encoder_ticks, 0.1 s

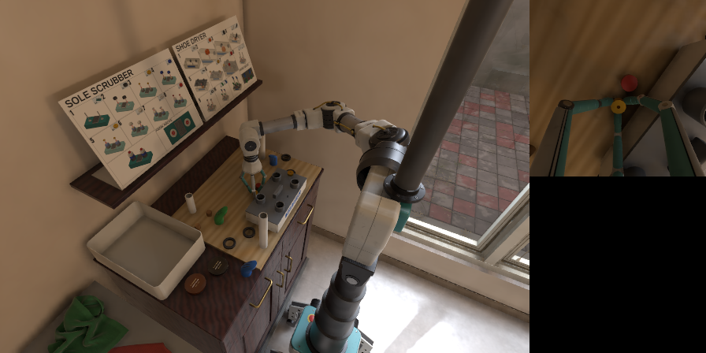R joints 64 51 -76 89 -105 85 37, 508 -247 26, -5 0 -100, -100 0 5, 22, tips 0 -16 198, 15 10 199, -16 9 199. Torso joints 494. Base. Camera 44 551 1019, 33 -64 -69, -89 -46 0
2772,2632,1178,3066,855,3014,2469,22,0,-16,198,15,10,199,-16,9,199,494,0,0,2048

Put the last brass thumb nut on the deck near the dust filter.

2785,2635,1183,3075,863,3030,2468,8,0,3,191,-10,-7,187,11,-7,188,494,0,0,2048
